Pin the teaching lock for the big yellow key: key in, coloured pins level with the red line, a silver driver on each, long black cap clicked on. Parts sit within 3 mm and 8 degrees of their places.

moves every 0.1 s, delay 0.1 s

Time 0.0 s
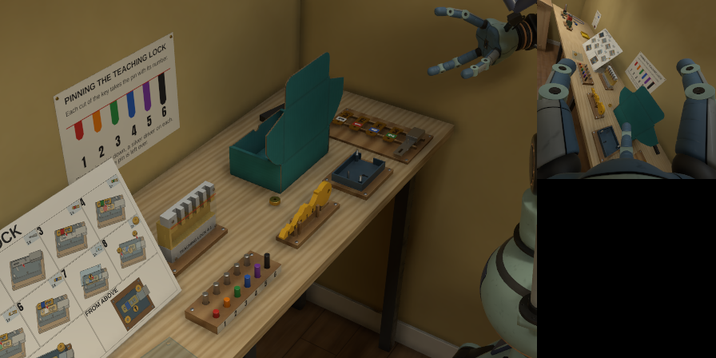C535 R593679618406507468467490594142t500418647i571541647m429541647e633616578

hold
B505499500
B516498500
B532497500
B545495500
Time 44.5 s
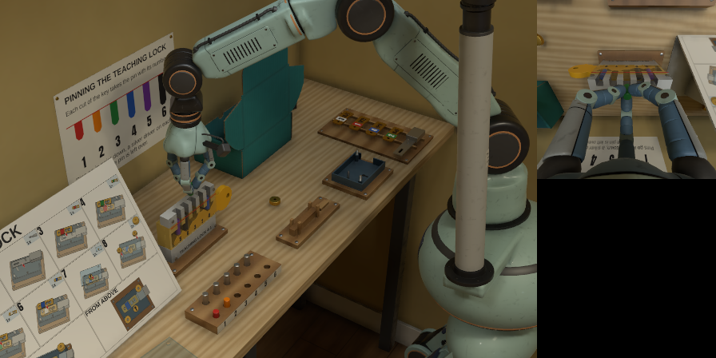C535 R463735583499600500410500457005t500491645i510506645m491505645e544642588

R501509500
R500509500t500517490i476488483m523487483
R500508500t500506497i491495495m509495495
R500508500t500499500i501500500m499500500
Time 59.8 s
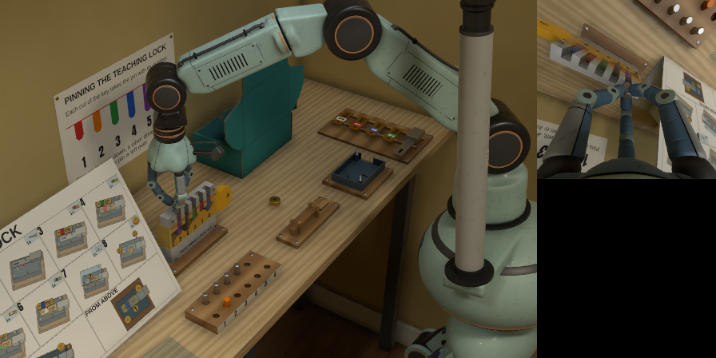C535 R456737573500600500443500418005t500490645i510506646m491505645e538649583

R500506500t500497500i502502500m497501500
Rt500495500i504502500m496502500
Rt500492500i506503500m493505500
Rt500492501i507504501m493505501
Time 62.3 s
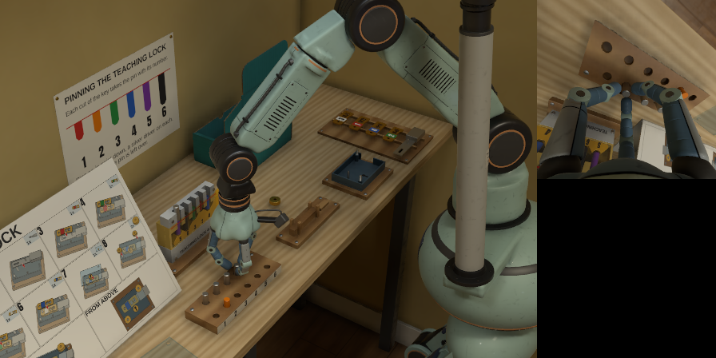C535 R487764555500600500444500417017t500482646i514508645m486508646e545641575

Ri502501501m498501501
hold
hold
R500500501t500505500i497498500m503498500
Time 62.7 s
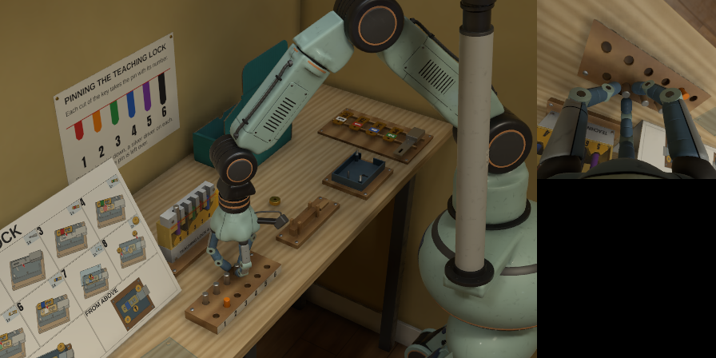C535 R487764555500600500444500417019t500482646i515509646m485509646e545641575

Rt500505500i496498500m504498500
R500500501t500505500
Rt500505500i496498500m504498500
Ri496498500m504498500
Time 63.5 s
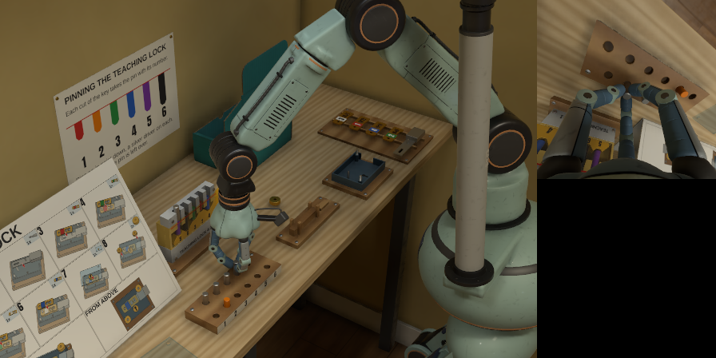C535 R487762556500600500444500417006t500490646i510506645m490505645e546641576

R497463503t500521486i474485479m526486480
R488461510t500522485i472484477m527485478
R478461517i472483476m528485477
R473464522t500522485i471483475
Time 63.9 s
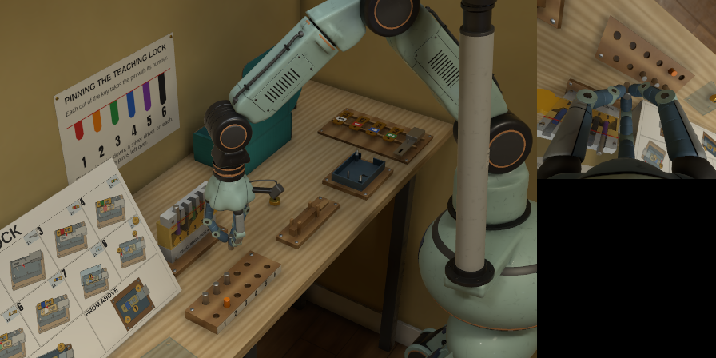C535 R483746559500600500444500417005t500490645i510506645m491505645e552635578

R471466524m529484476
R469470525
R467476526500500500500
R468489525
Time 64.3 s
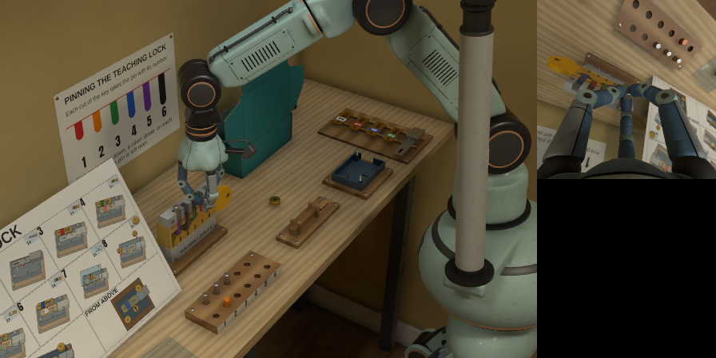C535 R470731570500600500443500417005t500490645i510506645m491505645e550636582

R472500522
R482508515i471481475m530488477
R491511508t500518488i477484479m527491479
R497508503i480484481
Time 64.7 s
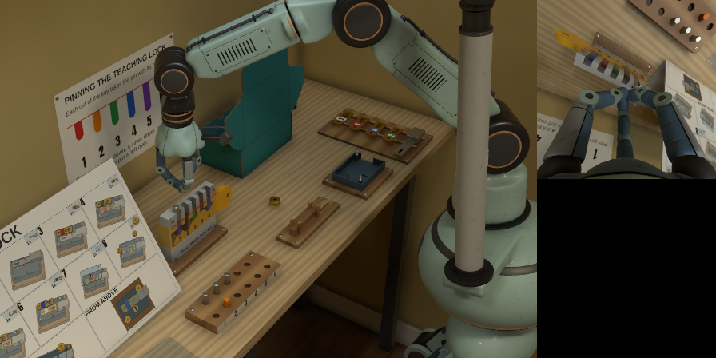C535 R460732578501600500443500418000t500495642i502505642m491499643e543644585

Rt500495505i507499505m500506504
Rt500501500i497494498m510501497
Rt500511493i485487488m522493486
Rt500497502i504500502m501503501
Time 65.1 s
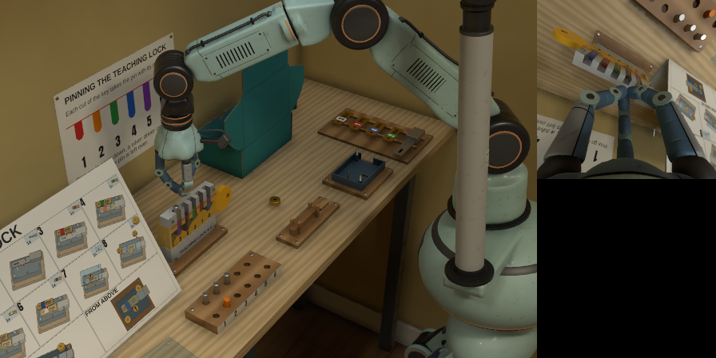C535 R460733578500600500443500418000t500493645i504505644m491501645e542645585

Rm500504502
Rt500496502m499504502
Rm501503500
hold
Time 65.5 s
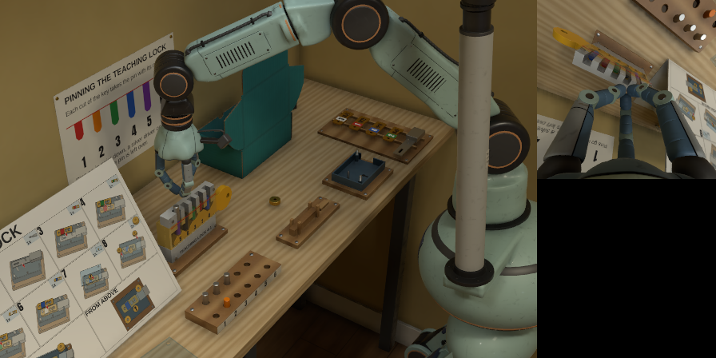C535 R460733578500600500443500418004t500490646i508505646m491504647e542645585

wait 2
Rt500496502i504502502m496502502
Rt500477507i520511506m480512507
Rt500456507i542524506m457524506
Rt500447502i554531500m446531500
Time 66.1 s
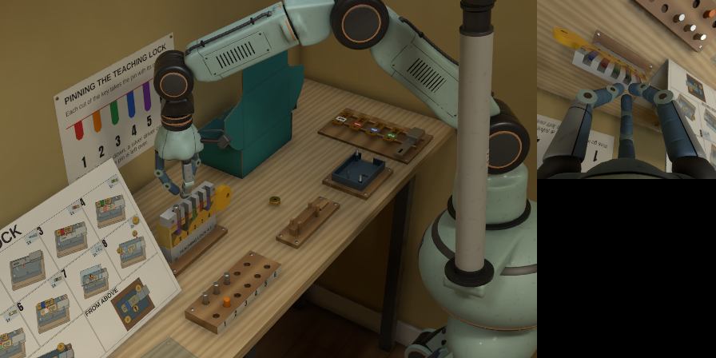C535 R460733578500600500443500418015t500484649i513508649m487508649e542645585

Rt500453495i546527494m454526494
Rt500467493
Rt500481494
Rt500491497
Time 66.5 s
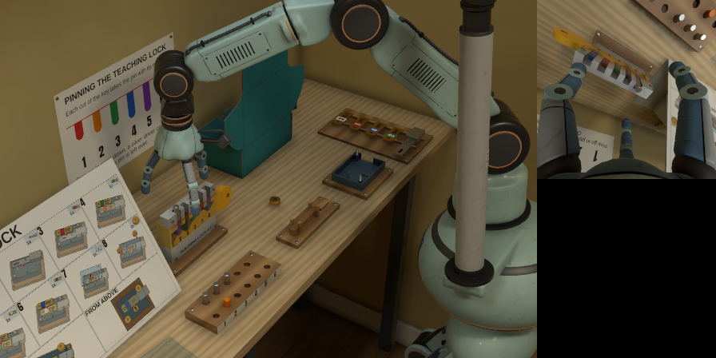C535 R460733578500600500443500418140t500422648i568539648m432539648e542645585

hold
Rt500501500i500499500m501500500
R500495501t500515500i490494500m510494500
R501486504t500514500
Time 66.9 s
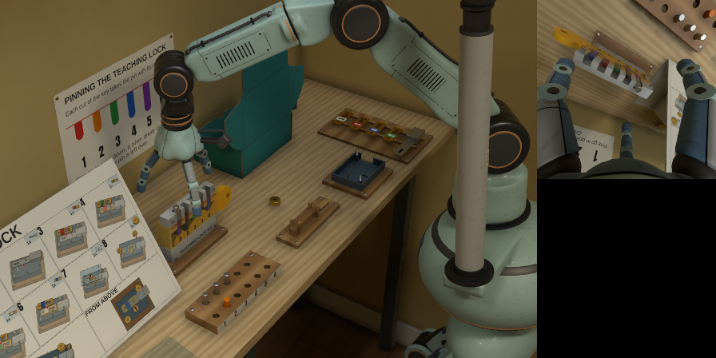C535 R460733578500600500443500418142t500417646i570541647m430540647e542645585

R502475509500504500500t500511500i490495500m509495500
R503465514500510500500t500506499i491495499m508495499
R504462520500520500500t500505500i490494500m509495500
R504464526500531500500t500505500i490494500m509495500
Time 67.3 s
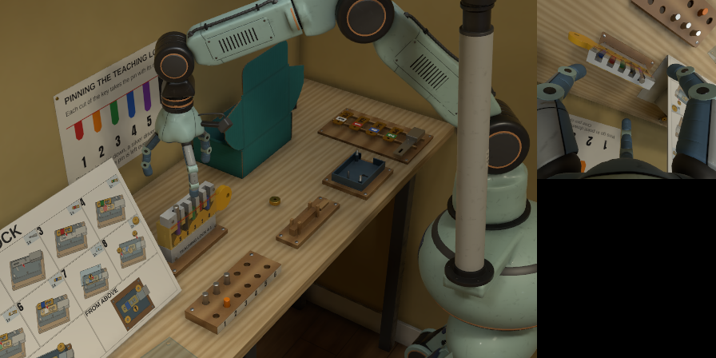C535 R461723582500600500438500422119t500432647i558534647m441534647e545641587

R504470529500538499500t500506500i489494500m510495500
R504476531500539499500t500507500i490494500m510495500
R504481532500538500500t500508500i490494500m510495500
R504483534500539500500t500508500i496497500m508495500
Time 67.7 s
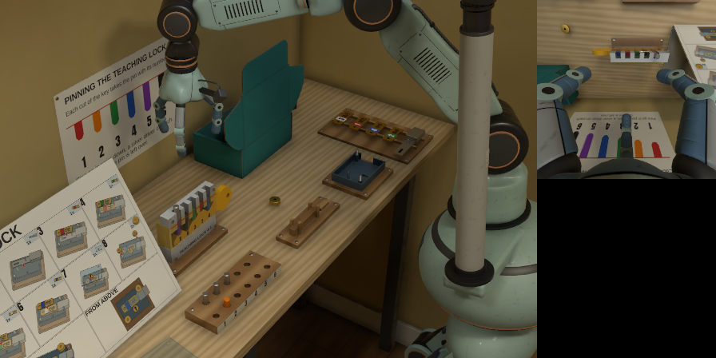C535 R463709594500600500407500464096t500439647i546527647m453528647e548638592

R504486534500538499500t500509500i496498500m504497500
R504487536500538500500t500509500m503498500
R505487535500535500500t500508500
R505487533500530500500i489493498m512493498
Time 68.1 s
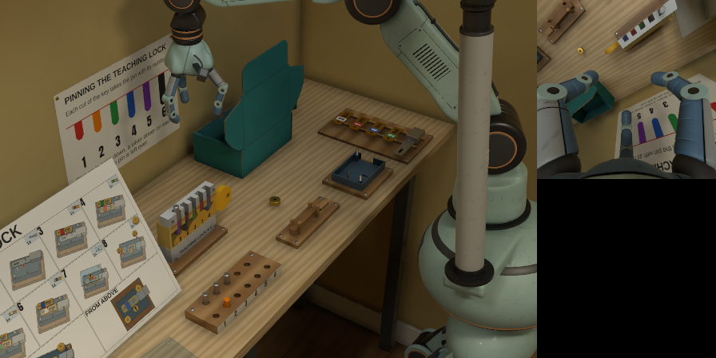C535 R464703609500600500402500522080t500450647i540523647m460523647e550638597

R503490527501522499500i499499500m501499500
R502493520501515499500t500510499i489494498m511494498
R501496512500508500500t500501500i504503501m495503501
Rt500499500
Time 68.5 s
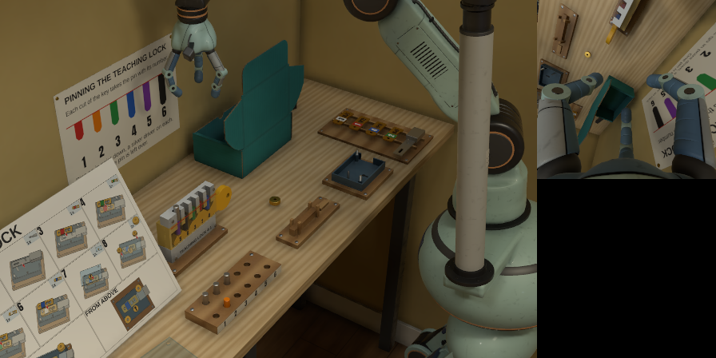C535 R466698621500600500416500555067t500456646i535520646m465520646e550638602

hold
Rm497502500
R500500500
Ri501500500 B500501500
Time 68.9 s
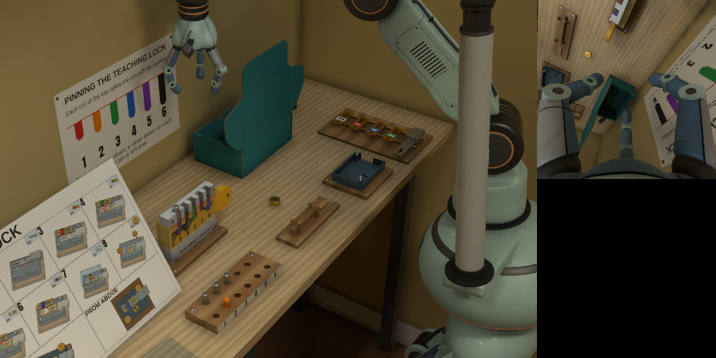C535 R466697622500600500417500556073t500455646i538522647m461522647e550638602

B500505500
B501510500
B501515500
B501520500
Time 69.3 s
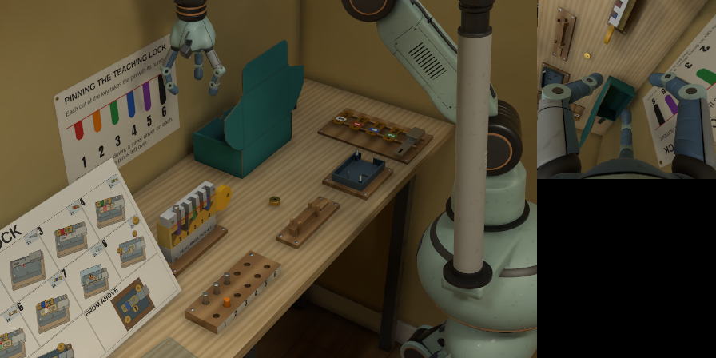C535 R465697620500600500417500556073t500455646i539522647m461522647e549638601

B501524500
B502527500
B502530500
B502533500
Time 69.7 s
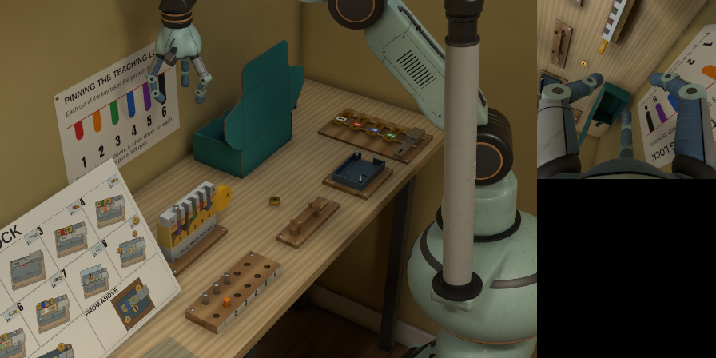C535 R458697612500600500417500556073t500455646i539522647m461522647e543638593

B502535500
B502536500
B502537500
B502537500
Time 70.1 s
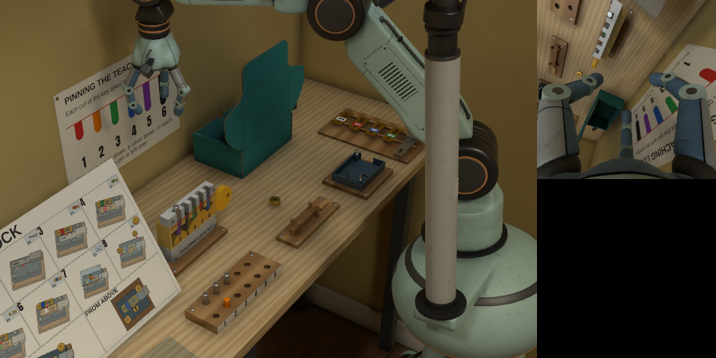C535 R447697598500600500417500556073t500455646i539522647m461522647e531638578

B502536500
B502534500
B502532500
B502529500
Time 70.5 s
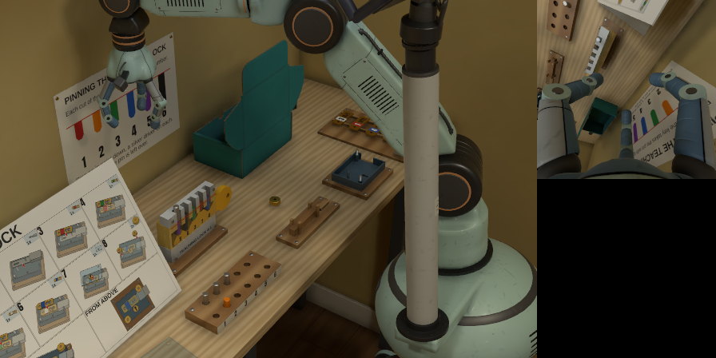C535 R437697586500600500417500556073t500455646i539522647m461522647e521638566

B502526500
B501523500
B501518500
B501513500
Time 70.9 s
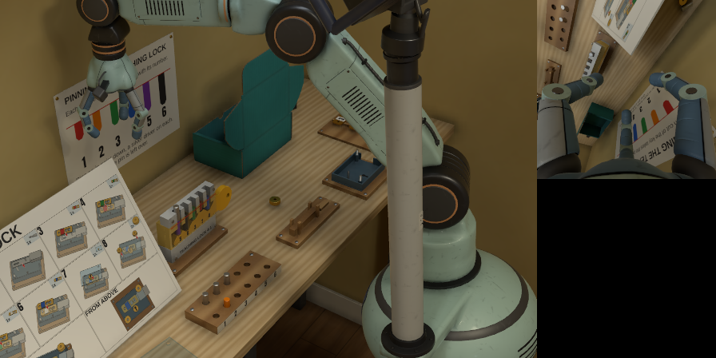C535 R431697579500600500417500556073t500455646i539522647m461522647e516638560

B501509500
hold
hold
B500501500
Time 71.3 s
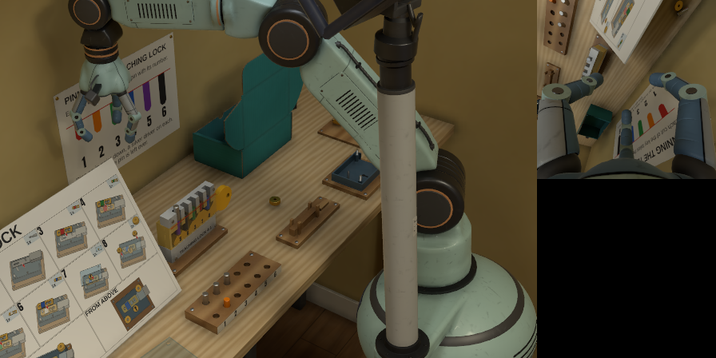C535 R429697577500600500417500556073t500455646i539522647m461522647e513638557

B500502500
B500503500
B500504500
B500505500
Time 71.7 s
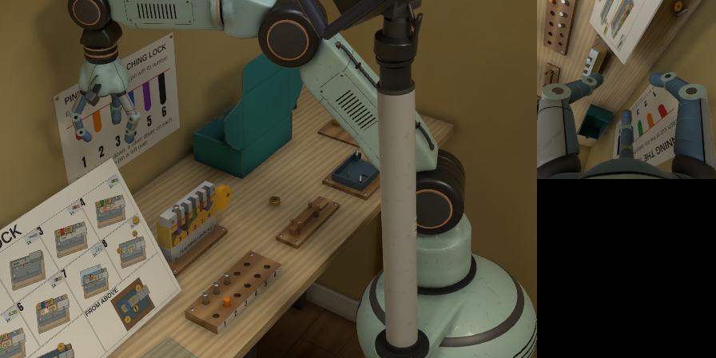C535 R428697576500600500417500556073t500455646i539522647m461523647e512638556

B500506500
B500507500
B501507500
B501508500
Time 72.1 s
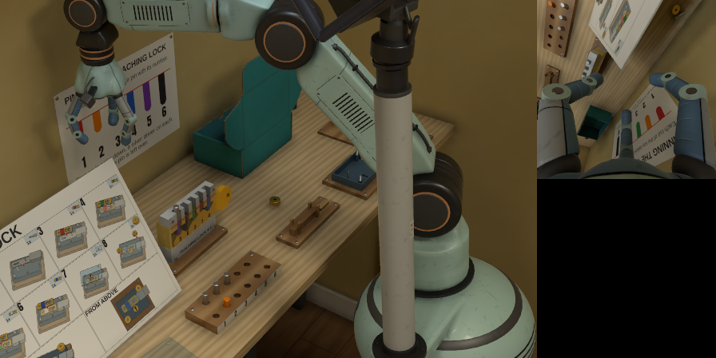C535 R427697574500600500417500556073t500455646i539522647m461522647e511638554

B500509500
B500509500
B501509500
B501510500
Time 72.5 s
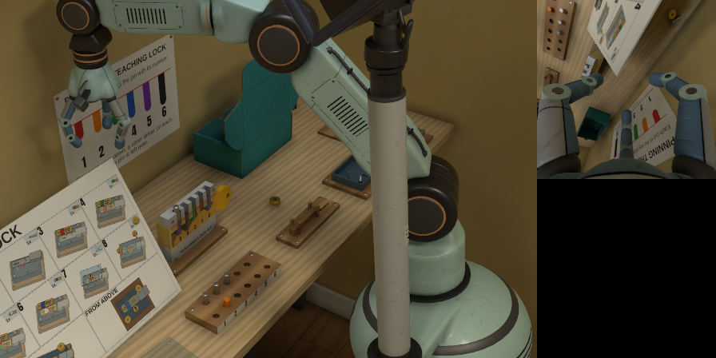C535 R424697571500600500417500556073t500455646i539522647m461522647e508638551

B501510500
B500510500
B500511500
B501511500
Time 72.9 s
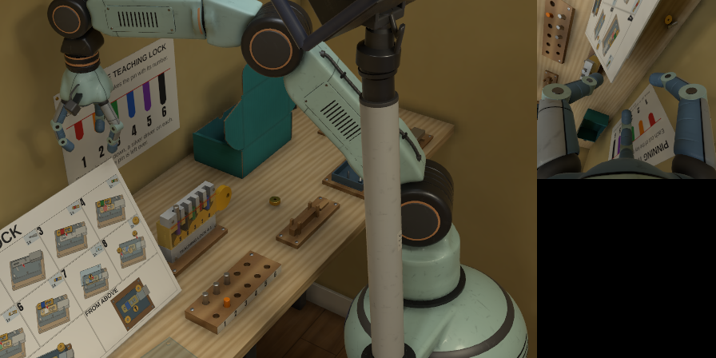C535 R421697567500600500417500556073t500455646i539522647m461522647e505638547

B501510500
B501510500
B500511500
B500510500
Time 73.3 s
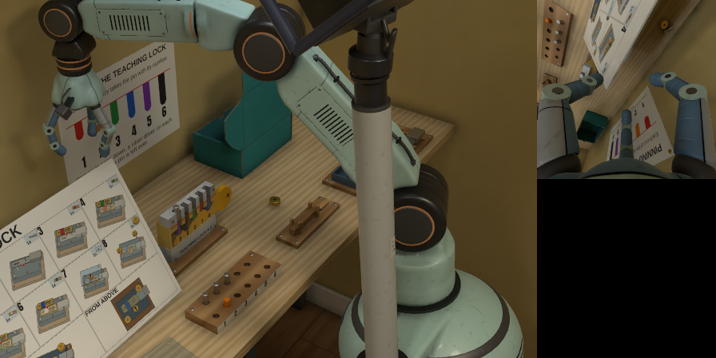C535 R418697564500600500417500556073t500455646i539522647m461523647e503638545

B501510500
B501509500
B501509500
B500509500
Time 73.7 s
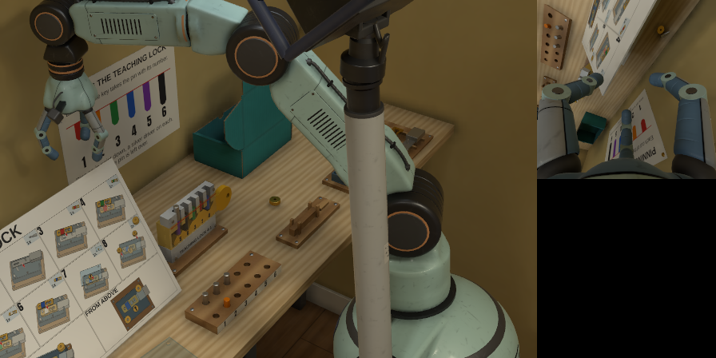C535 R416697561500600500417500556073t500455646i539522647m461523647e500638541

B500508500
B500507500
B501506500
B501506500
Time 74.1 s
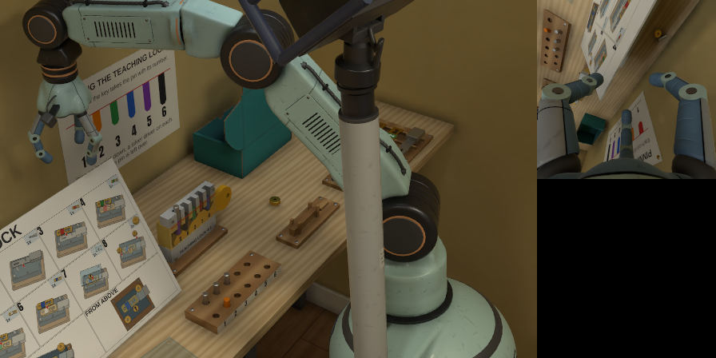C535 R414697558500600500417500556073t500455646i539522647m461523647e498638538

B500505500
B500504500
B500503500
hold
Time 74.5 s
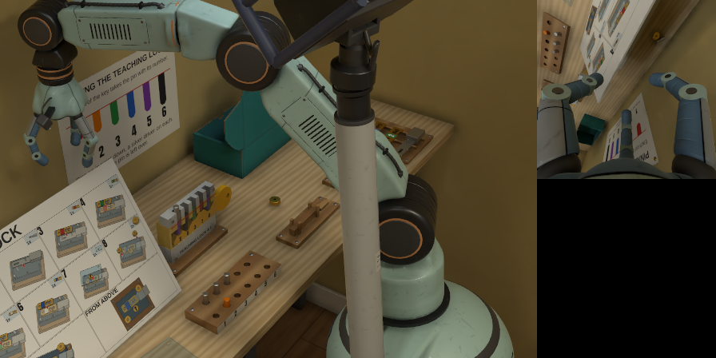C535 R412697556500600500417500556073t500455646i539522647m461522647e496638537

B500501500
hold
hold
hold
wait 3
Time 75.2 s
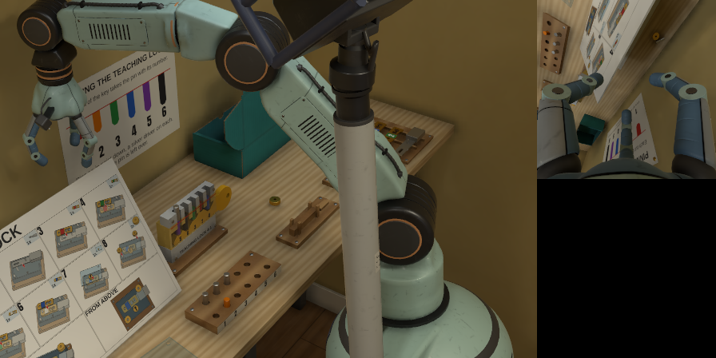C535 R412697556500600500417500556073t500455646i539522647m461523647e496638536

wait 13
R500500501 B500501500
R501500504 B499503500
R501500507 B497506500
R502500509 B496509500
R502500510 B495511500
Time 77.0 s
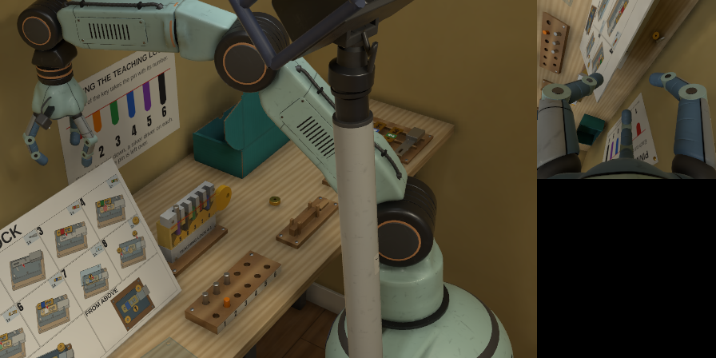C535 R412697557500600500417500556073t500455646i539522647m461523647e496639536

R502500512 B494512500
R503500513 B494512500
R503500513 B494512500
R502500513 B495512500
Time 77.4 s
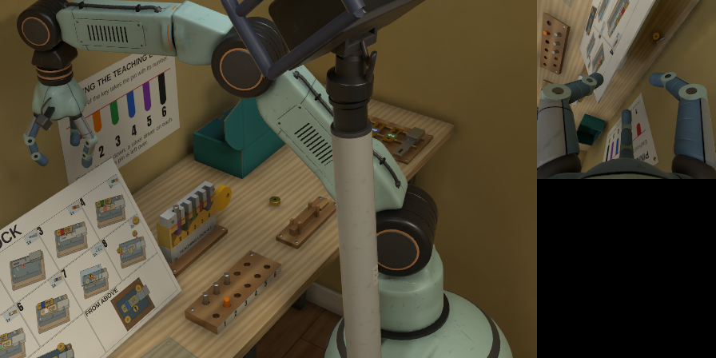C535 R412697556500600500417500556073t500455646i539522647m461523647e495639532

R502500512 B495511500
R502500510 B496510500
R502500508 B497507500
R501500504 B498504500
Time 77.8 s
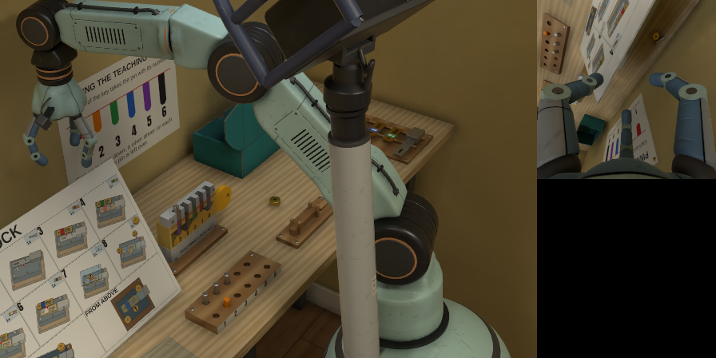C535 R412697556500600500417500556073t500455646i539522647m461523647e494640529

R500500503
R501500502 B500501500
R501500502
R501500502 B500503500
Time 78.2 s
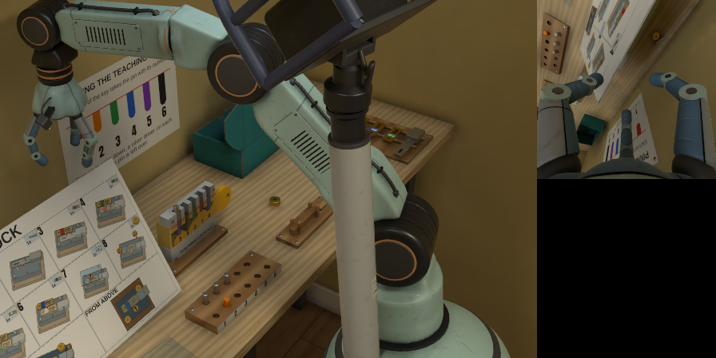C535 R412697556500600500417500556073t500455646i539522647m461523647e494640528

R502500503 B500504500
R503500503 B500505500
R503500504 B500506500
R504500505 B500506500
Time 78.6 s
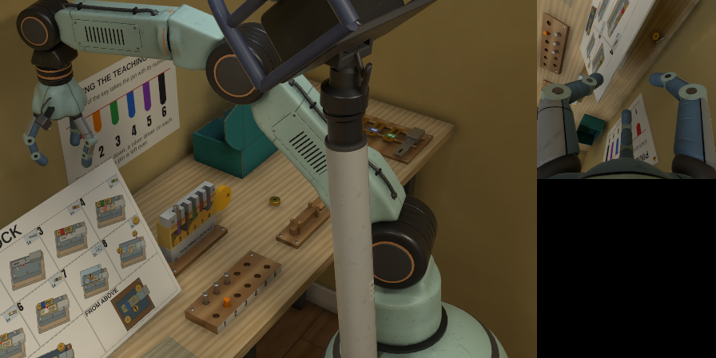C535 R412697556500600500417500556073t500455646i539522647m461523647e493639527

R505500506 B500507500
R505500507 B500508500
R505500507 B501509500
R506500508 B501510500
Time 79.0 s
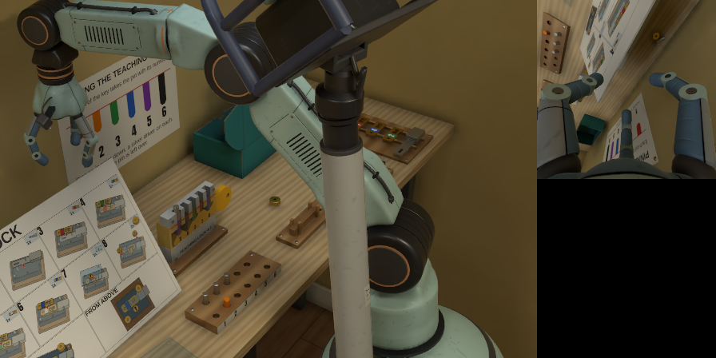C535 R412697556500600500417500556073t500455646i539522647m461523647e493638526

R506500509 B500511500
R507500509 B500512500
R508500509 B500513501
R507500511 B500513501
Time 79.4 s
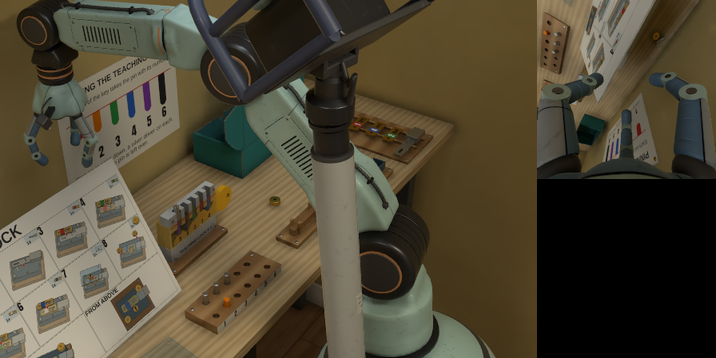C535 R412697556500600500417500556073t500455646i539522647m461523647e492637523

R507500511 B500513500
R509500512 B501514500
R509500512 B501515500
R509500512 B500516500
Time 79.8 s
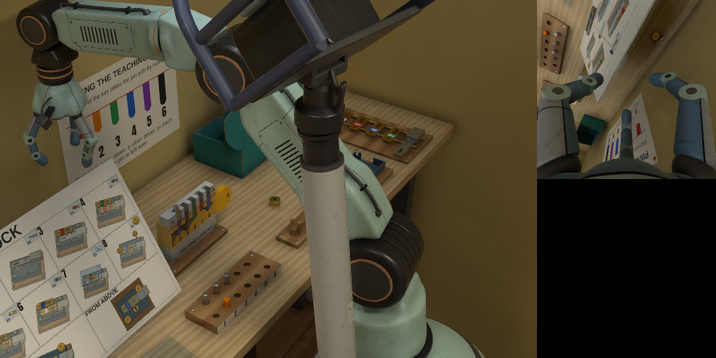C535 R412697556500600500417500556073t500455646i539522647m461523647e490636520

R509500511 B500516500
R510500512 B500516500
R510500514 B501516500
R510500514 B501516500
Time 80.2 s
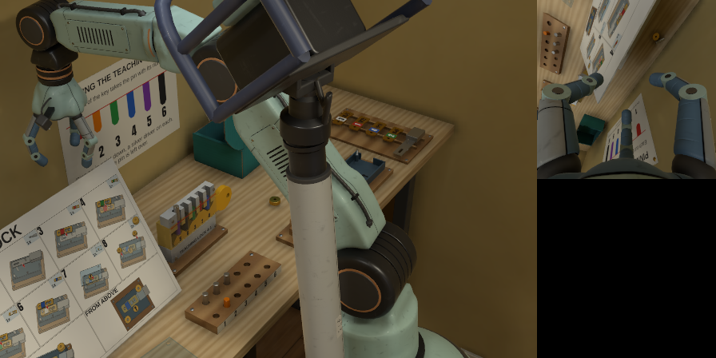C535 R412697556500600500417500556073t500455646i539522647m461523647e488635515

R510500514 B500517501
R510500513 B500517501
R510500512 B500517500
R510500514 B501517500
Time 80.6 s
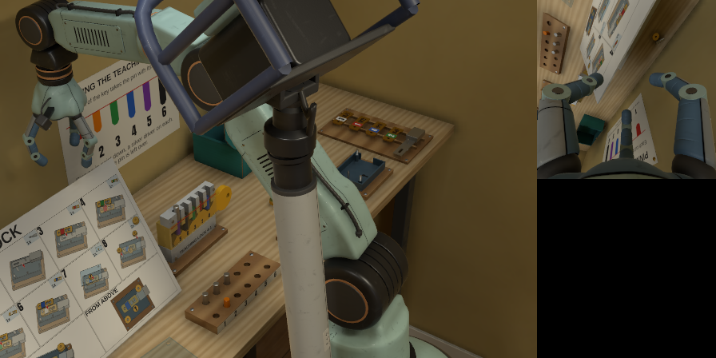C535 R412697556500600500417500556073t500455646i539522647m461523647e486634512

R510500515 B501517500
R509500513 B500517500
R510500513 B500517500
R511499513 B500516500
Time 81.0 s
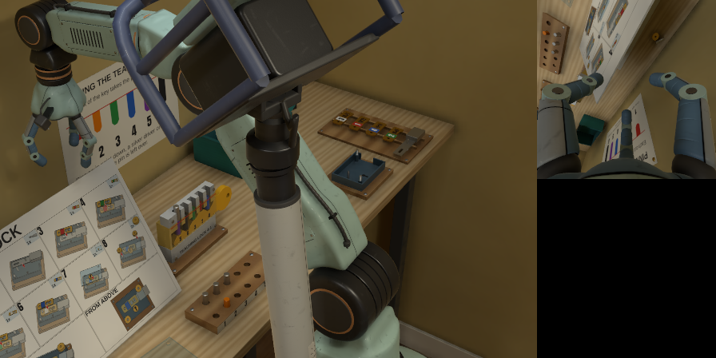C535 R412697556500600499417500556073t500455646i539522647m461523647e483634507

R510500513 B501516500
R510500513 B501516500
R508500512 B500515501
R509500512 B500515501
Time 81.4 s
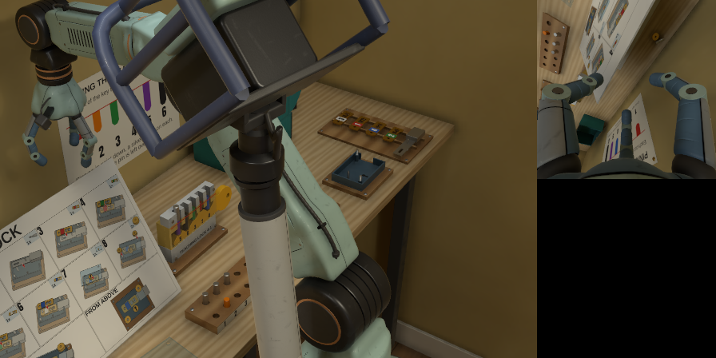C535 R412697556500600499417500556073t500455646i539522647m461523647e481634504

R510500512 B500515500
R509500512 B500514500
R507500511 B501514500
R507500510 B501513500
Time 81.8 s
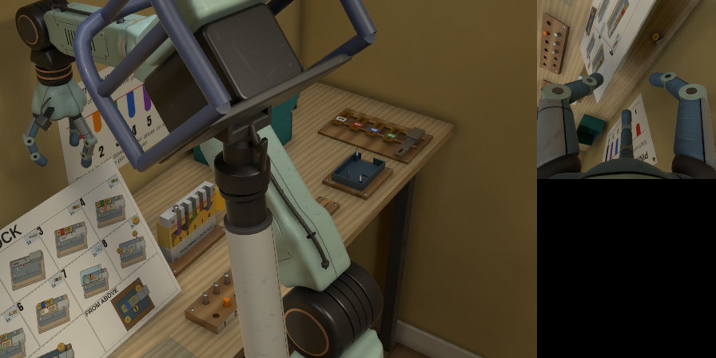C535 R412697556500600499417500556073t500455646i539522647m461523647e479634501

R507500510 B500512500
R507500509 B500511500
R507500508 B500511500
R506500508 B500510500
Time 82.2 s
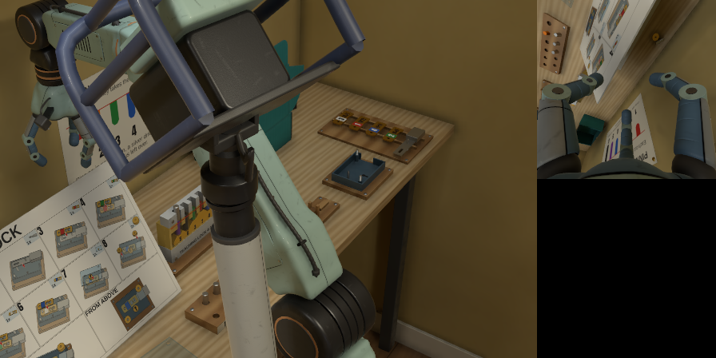C535 R412697555500600499417500556073t500455646i539522647m461523647e476634498

R505500507 B500509500
R505500507 B501508500
R504500506 B501507500
R503500505 B500506500
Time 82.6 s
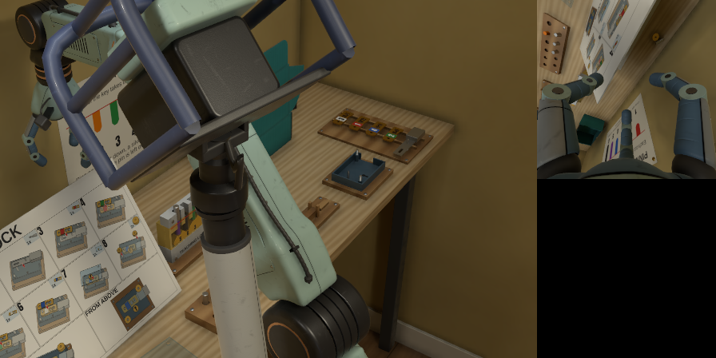C535 R412697555500600499417500556073t500455646i539522647m461523647e474634496

R503500504 B500505500
R503500504 B500505500
R502501503
R501501502 B500502500
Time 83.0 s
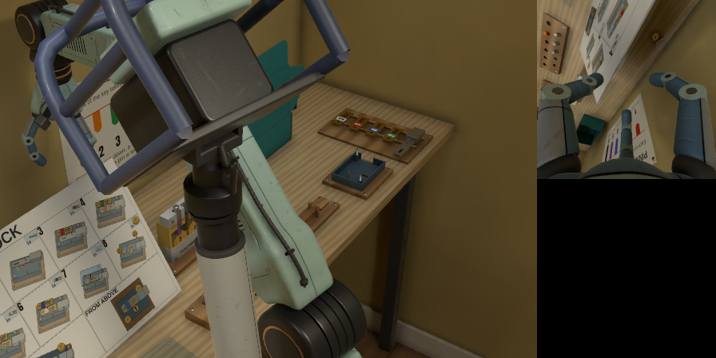C535 R412697555500600499417500556073t500455646i539522647m461523647e473635495

hold
hold
hold
hold
R492501499
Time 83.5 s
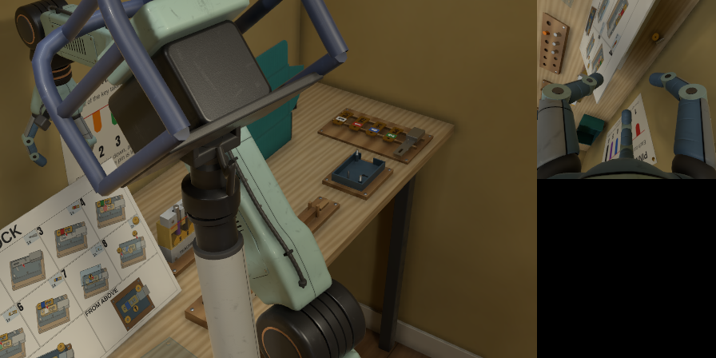C535 R412697556500600499417500556073t500455646i539522647m461523647e473635495

R483503497501500500500
R472506495502500500500
R465509494503500500500
R462515493504500500500
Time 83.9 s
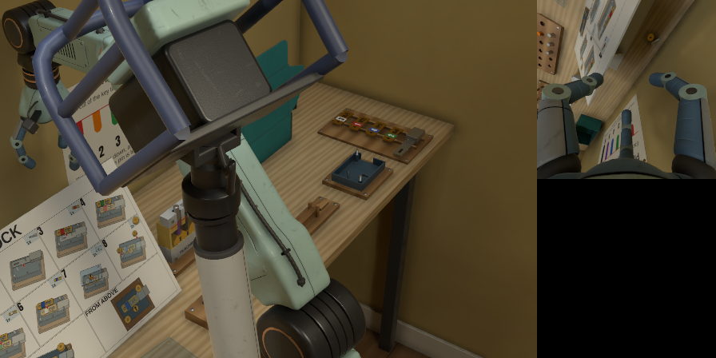C535 R403699554500600501417499556073t500455646i539522647m461523647e466640497

R462523492505500500500
R469533493505500500500
R479540494505500500500
R488545495505501500500
